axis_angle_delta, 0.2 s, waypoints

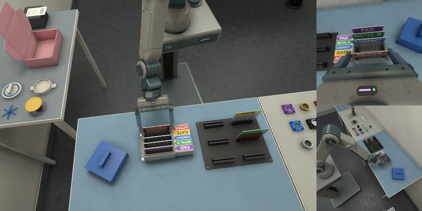R 608 -230 93, 70 -9 -71, -12 -99 0, 110. Camera 889 -252 777, -48 7 -88, 23 97 -5

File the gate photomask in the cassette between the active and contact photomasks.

position: 0.0 0.5 2.3; rotation: 0.02 -0.03 -1.00 1.0
